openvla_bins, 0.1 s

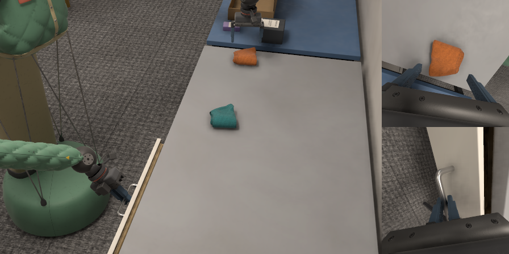R -219 248 1643, 63 68 37, 74 -40 -54, 12. L 245 -386 2121, 0 78 63, -100 -3 5, 110. Base. Camera 1919, -1 -78 -63

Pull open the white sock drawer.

112 126 131 128 128 128 0 128 128 128 128 128 128 254 128 128 128
